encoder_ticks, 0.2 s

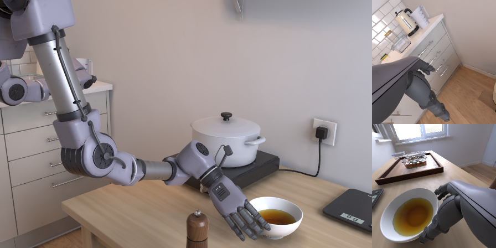R joints 4 10 66 -43 -72 158, 435 -509 60, 53 -38 -75, -63 -78 -5, 96, tips 14 -9 124, 26 106 124, 5 102 126, -16 102 122, -39 98 105. L joints 27 7 66 -25 -74 62, 593 425 157, 1 0 -100, -49 -87 0, 96, tips 15 12 123, 26 -105 124, 5 -106 125, -16 -106 122, -40 -102 103. Torso joints 560. Base. Camera -382 -890 583, 77 57 -29, 60 -80 1
2094,2161,2802,1556,1229,3850,96,14,-9,124,26,106,124,5,102,126,-16,102,122,-39,98,105,2357,2132,2796,1758,1211,2750,96,15,12,123,26,-105,124,5,-106,125,-16,-106,122,-40,-102,103,560,0,0,2048

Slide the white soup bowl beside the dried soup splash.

2124,2185,2751,1567,1275,3853,96,16,-7,124,26,106,124,5,102,126,-16,103,122,-39,100,104,2358,2132,2795,1758,1211,2750,96,15,12,123,26,-105,124,5,-106,125,-16,-106,122,-40,-102,103,560,0,0,2048
